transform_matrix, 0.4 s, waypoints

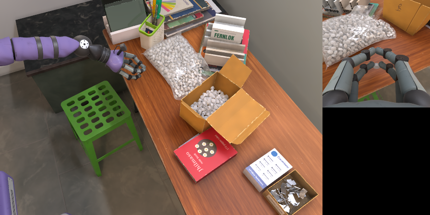R 362 -675 89, -28 -76 -59, -94 35 0, 0, tips 18 -8 146, 18 5 147, -18 12 146, -18 -12 147. Camera -346 -473 917, 51 -21 -83, -40 -92 -1
matrix: -0.208 -0.937 -0.280 0.362 -0.551 0.349 -0.758 -0.675 0.808 -0.003 -0.589 0.089; gripper: 0.000; thumb: 0.018 -0.008 0.146; index: 0.018 0.005 0.147; middle: -0.018 0.012 0.146; ring: -0.018 -0.012 0.147

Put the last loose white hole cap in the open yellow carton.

matrix: -0.205 -0.939 -0.278 0.367 -0.551 0.345 -0.760 -0.673 0.809 -0.003 -0.588 0.088; thumb: 0.018 -0.005 0.145; index: 0.018 0.000 0.145; middle: -0.018 0.007 0.145; ring: -0.018 -0.006 0.145
